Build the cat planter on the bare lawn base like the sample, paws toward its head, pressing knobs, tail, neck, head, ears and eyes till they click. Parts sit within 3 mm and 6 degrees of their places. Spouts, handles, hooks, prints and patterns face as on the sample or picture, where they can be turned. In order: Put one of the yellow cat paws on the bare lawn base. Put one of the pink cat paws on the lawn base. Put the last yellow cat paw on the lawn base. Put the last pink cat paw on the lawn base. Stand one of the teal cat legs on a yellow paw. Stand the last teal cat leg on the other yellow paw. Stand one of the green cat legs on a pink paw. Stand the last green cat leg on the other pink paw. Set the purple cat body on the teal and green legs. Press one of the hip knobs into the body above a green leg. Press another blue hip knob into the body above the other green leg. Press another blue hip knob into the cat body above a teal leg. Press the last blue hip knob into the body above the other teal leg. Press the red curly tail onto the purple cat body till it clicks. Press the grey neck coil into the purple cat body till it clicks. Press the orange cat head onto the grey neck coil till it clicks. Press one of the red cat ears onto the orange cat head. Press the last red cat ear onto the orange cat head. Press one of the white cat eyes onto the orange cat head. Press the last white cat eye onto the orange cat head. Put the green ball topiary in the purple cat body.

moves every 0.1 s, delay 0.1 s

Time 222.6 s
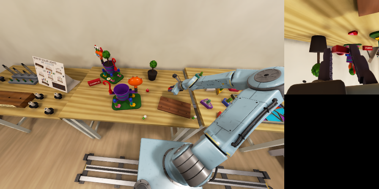C551 R558644394449572547447516417030e612557314

R496468499506488487500
R496468499507488487500
R494468499507488487500
R493468499506489487500
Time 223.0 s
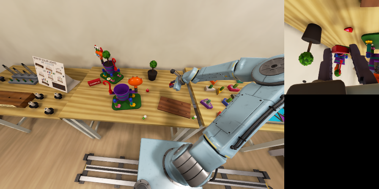C551 R556630394455577546467533412030e601542310

R492468498506488487500
R491470497506488487500
R490470497506488487500
R488469497506488487500
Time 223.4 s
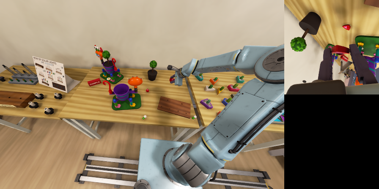C551 R552617392463581546491546412030e589532303

R486470497506488487500
R484472497507489487500e478486485
R481473496507488487500e478487485
R481476495506488487500
